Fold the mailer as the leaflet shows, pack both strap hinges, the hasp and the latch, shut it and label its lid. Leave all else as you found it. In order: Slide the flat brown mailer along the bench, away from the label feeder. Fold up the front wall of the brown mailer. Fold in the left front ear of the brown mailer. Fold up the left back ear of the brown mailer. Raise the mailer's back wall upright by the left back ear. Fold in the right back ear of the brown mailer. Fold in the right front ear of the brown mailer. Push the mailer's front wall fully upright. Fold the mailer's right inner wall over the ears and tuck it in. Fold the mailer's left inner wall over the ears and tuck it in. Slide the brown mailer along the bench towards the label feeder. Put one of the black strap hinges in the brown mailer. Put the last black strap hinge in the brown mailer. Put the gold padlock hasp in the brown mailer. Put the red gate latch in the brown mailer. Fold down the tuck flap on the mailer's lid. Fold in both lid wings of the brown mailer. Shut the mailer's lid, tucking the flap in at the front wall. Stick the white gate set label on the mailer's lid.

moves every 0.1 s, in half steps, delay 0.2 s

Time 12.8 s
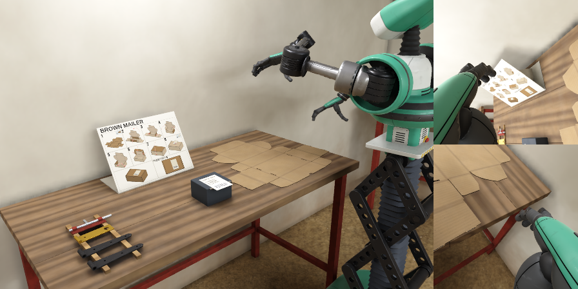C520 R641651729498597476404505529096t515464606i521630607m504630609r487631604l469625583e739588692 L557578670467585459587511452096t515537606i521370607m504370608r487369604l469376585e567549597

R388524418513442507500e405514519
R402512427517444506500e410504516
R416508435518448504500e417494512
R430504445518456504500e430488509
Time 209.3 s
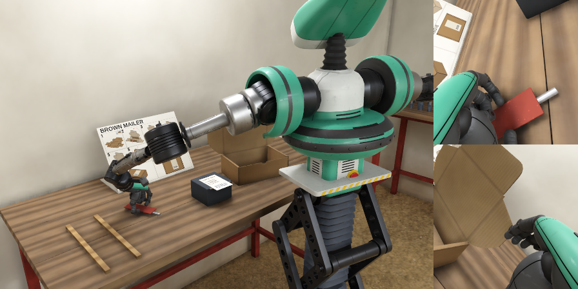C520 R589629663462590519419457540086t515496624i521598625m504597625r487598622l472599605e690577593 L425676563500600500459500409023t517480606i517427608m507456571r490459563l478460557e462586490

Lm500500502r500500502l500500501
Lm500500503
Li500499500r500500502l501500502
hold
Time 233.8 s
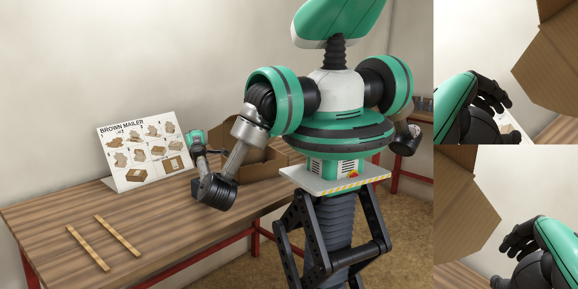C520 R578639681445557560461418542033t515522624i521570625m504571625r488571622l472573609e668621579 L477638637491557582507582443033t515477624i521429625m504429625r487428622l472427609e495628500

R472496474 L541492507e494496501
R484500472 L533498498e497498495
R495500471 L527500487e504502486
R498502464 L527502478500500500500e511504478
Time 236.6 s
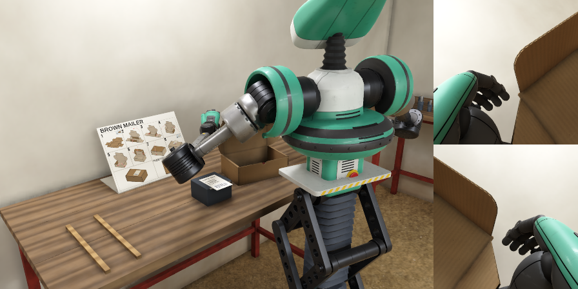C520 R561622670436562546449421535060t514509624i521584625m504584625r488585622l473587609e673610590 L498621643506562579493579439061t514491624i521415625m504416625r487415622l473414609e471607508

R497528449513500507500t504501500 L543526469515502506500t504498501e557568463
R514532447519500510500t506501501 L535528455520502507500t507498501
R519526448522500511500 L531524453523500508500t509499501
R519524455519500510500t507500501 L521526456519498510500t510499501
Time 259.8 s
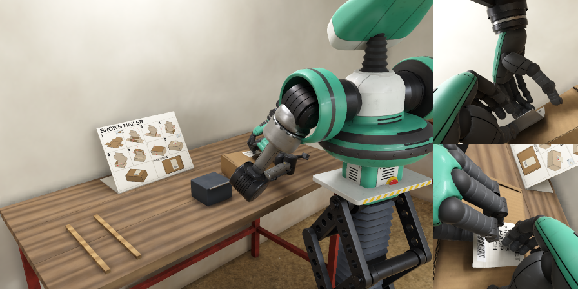C520 R545652645509600504401509506059t515510624i521584625m504584625r488585622l473587609e638594603 L544647632466556576523583449017t515470625i521438625m504438625r488439622l473439610e519626512

Ri501504500 Lt500499499
Lt500497499
hold
Lt500496500
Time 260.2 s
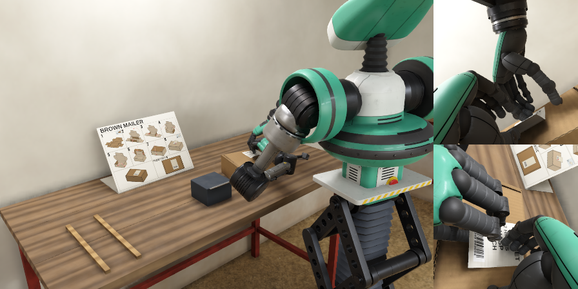C520 R545652645509600504401509506059t515510624i521584626m504584625r488585622l473587609e638594603 L544647632466556576523583450022t515474624i521437625m504437625r488436622l473434610e519626512

L503500494t500496500
L507500484t500496500
L510500476
Ri501505500 L515498469t500495499
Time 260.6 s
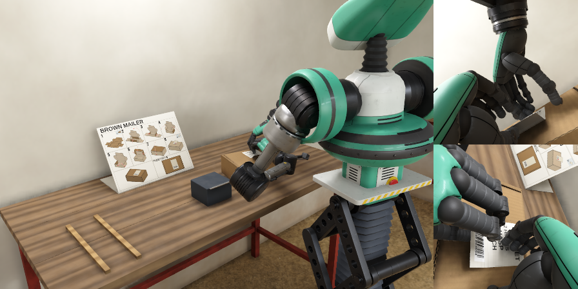C520 R545652645509600503401509506059t515510624i521584626m504584625r488585622l473587609e638594603 L544647632466556576523583449020t515472624i521437625m504437625r488436622l473434610e519626512

R509510491 L518494462
R516510475i499506499 L521492456
R520512462 L514492455498500501500t500501500
R521512456i500501500 L508492452t500502501
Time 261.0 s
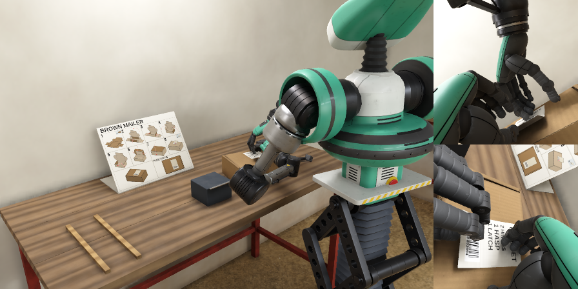C520 R546652644509600503401509506060t515510624i522585625m504584625r488585622l473587609e638594603 L547647626466556576523583449017t515468624i521437625m504437625r488436622l473434610e519627508

R523510455i501498501 L489486451500502500500e469488465
R523510455i501496501 L467482452500504500500e452474458
R521510456i501494501 L442480454497506499500e440462451
R521510456i501493501 L424476458497506499500e432448444
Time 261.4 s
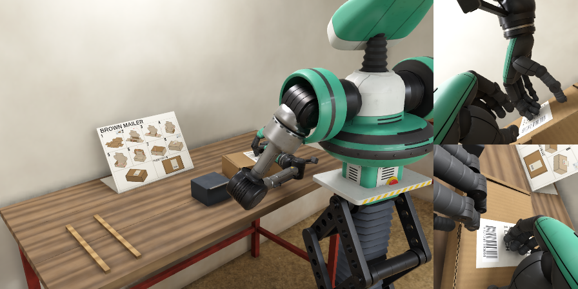C520 R550652636509600504401508506063t515510624i520591625m504584625r488585622l473587609e647596603 L548645616466556576523583449018t515470624i521437625m504437625r488436622l473434610e515626500

R514510476i501493500 L415474458499506498500e431438442
R497510515i501493500 L413474459500506500500e434428443
R483508544i501493500 L411478463497508499500
R479508557 L407478469497506499500
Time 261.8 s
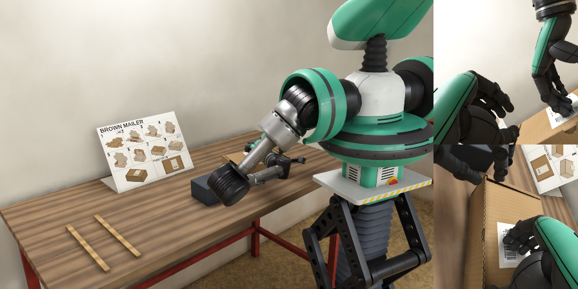C520 R553653628509600504401508506061t515510624i520588625m504584625r488585622l473587609e653598603 L533640606470558576521582447018t515470625i521437625m504437625r488436622l473434610e501615489

R479508560 L406482479497506499500
R479508560i499502501 L404484487497506499500
R479508560i499505501m500502501 L401484491496506500500
R479508560i499506501 L400484494496506500500
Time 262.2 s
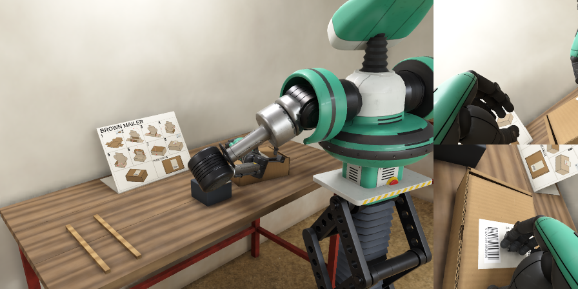C520 R548653638509600503401509506056t515510624i522578625m504583625r488585622l473587609e644596603 L513635598474559576519581444018t515470625i521437625m504437625r488436622l473434610e490598478

R485510547i499508500m500503501 L420488496497504499500
R493512524i499508500m499504501 L461496499
Ri499509500
Ri499509500m499504501
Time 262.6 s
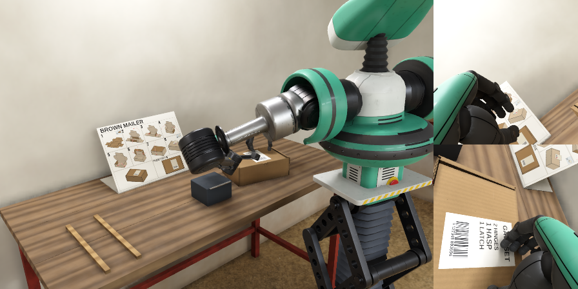C520 R543652648509600503401509505056t515510624i522578625m504583625r488585622l473587609e631592602 L493632596478561576517579441018t515470625i521437625m504437625r488436622l473434610e486584473

Ri499510500
Ri499509500
Ri499508500
Ri499508500 L497504506
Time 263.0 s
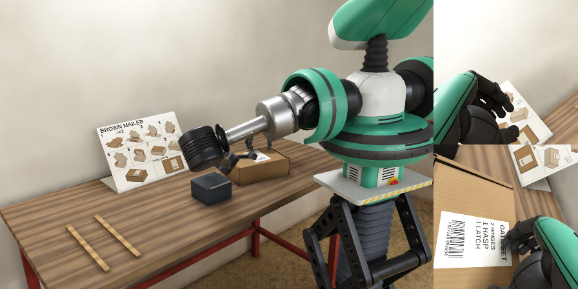C520 R543652649509600503401509505059t515510624i521582625m504584625r488585622l473587609e630592602 L493632596477561576517579441018t515470625i521437625m504437625r488436622l473434610e486584473

hold
hold
hold
R507482505t500496500i500512499m499507500r500504500l500504499 Lt500504500i500496501m500495500r499496500l500496500
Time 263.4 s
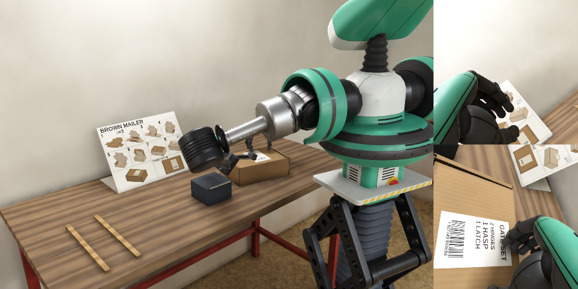C520 R543652649509600503401509506059t515510624i521583625m504584625r488585622l473587609e631592602 L492633596478561576517579441018t515470625i521437625m504437625r488436622l473434610e486584473

R519456505499502498500t500490500i500519499m499514500r500510500l500508498 Lt500510500i500490501m500490500r499490500l500490500
R545448507499502503500t500485500i500514499m500515499r500513500l500511496e565488523 L498502501t500515500i500485500m500485500r500485500l500487500
R575460504497502504500t500487500i501506500r500511500l499510496 L502500499t500517500i500483500m500483500r500484500l500485500
R593466503497502504500i500499501m501504500r500507500 Lt500518500i500483500m500483500r500485500l500484499
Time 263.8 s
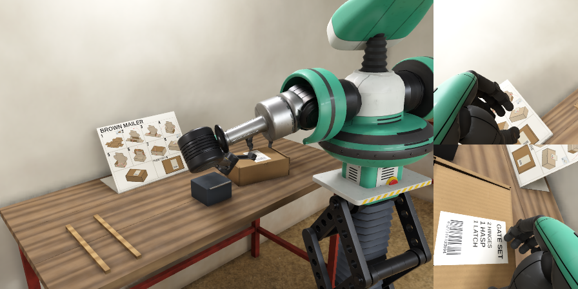C520 R545648650510599503401509506073t515506624i520596625m503592626r488589622l473591608e634591603 L492633597478561576518579441026t515474625i521432626m504432625r487432622l473430610e486584473

R598470503497502506500 Lt500518500i500483500m500483500r500483500l500484497
R594470505497502506500m500499500 Lt500517500i500484500m500483500r500485500l500486495
R593472503497502506500i500499500m500499500 Lm500489500r500488500
R594472505497502506500
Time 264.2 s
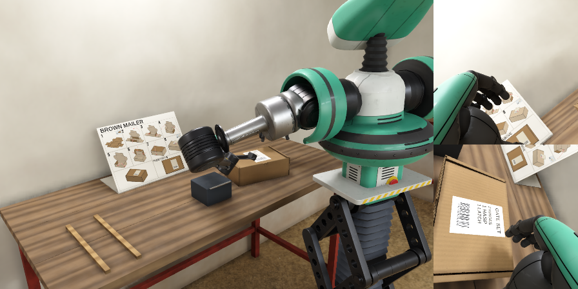C520 R563640651506600502400506508094t515493624i521601625m504601625r488601622l472600604e655591606 L492633597478561576517579441070t515496625i521410626m504411626r487411622l472408608e486584473

R587474504496502505500
R557482503e548488492
Re518490499 Ll500499500
R500500500500500500500
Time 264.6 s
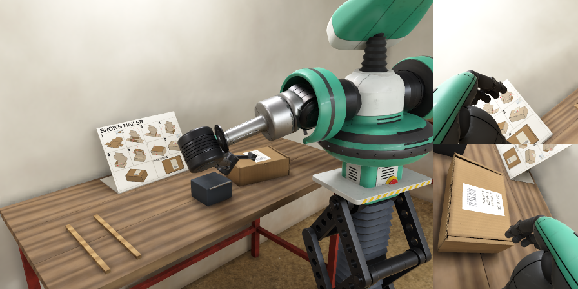C520 R582634652501600500400501509093t515493624i521600625m504600625r488601622l472601604e674591603 L492633597478561576518579441092t515507625i521400626m504400626r487399622l472400605e486584473

hold
hold
hold
hold
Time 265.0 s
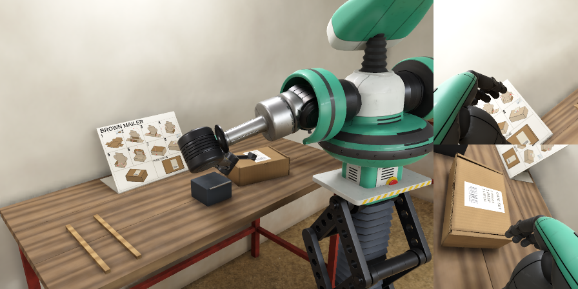C520 R584634652501600500400501509093t515493624i521600625m504600625r488601622l472601604e676589603 L492633597477561576518579441092t515507625i521400626m504400626r487399622l473401605e486585473

L502498499
R502498499 L503496496
hold
hold
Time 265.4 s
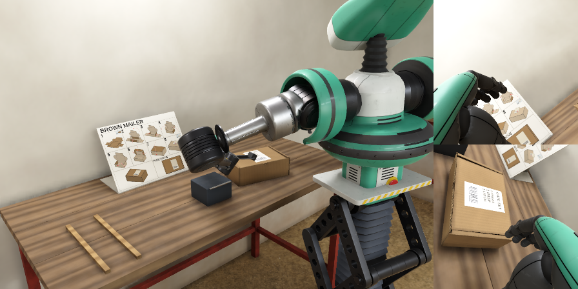C520 R585634652501600500400501509093t515493624i521600625m504600625r488601622l472601604e676589603 L492633597477561576518579441092t515507625i521400626m504400626r487399622l473401605e486584473

R500500500
hold
hold
hold
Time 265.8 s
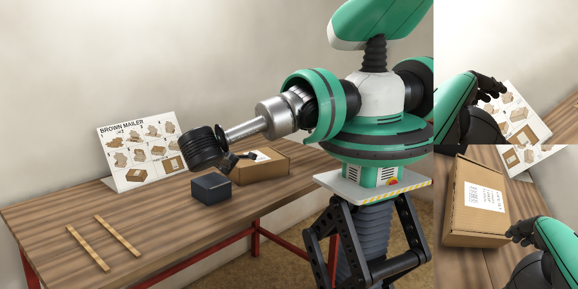C520 R585633652501600500400501509093t515493624i521600625m504600625r488601622l472601604e676589603 L492632596477561576518579441092t515507625i521400626m504400626r487399622l473401605e486584473

hold
hold
hold
hold
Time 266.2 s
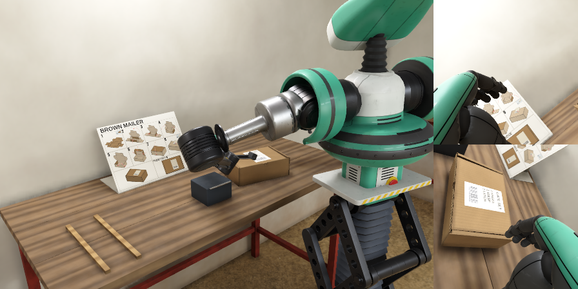C520 R585633652501600500400501509093t515493624i521600625m504600625r488601622l472601604e676589603 L492632596477561576518579441092t515507625i521400626m504400626r487399622l473401605e486584473

done
